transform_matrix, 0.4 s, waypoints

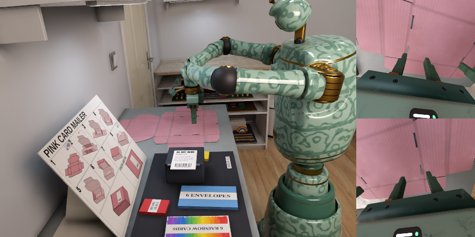R 500 -187 59, -1 6 -100, 0 -100 -6, 54. L 503 -6 72, -1 -7 -100, -1 -100 7, 45. Base. Camera 463 1157 546, 9 -92 -37, -100 -7 -7
right matrix: 1.000 -0.001 -0.011 0.500 0.000 -0.998 0.057 -0.187 -0.011 -0.057 -0.998 0.059; gripper: 0.054
left matrix: 1.000 -0.006 -0.007 0.503 -0.007 -0.998 -0.070 -0.006 -0.006 0.070 -0.998 0.072; gripper: 0.045
base: 0.000 0.000 0.000

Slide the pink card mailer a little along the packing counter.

right matrix: 1.000 0.002 -0.007 0.500 0.003 -0.998 0.063 -0.187 -0.006 -0.064 -0.998 0.049; gripper: 0.045
left matrix: 1.000 -0.006 0.000 0.502 -0.006 -0.997 -0.074 -0.009 0.001 0.074 -0.997 0.053
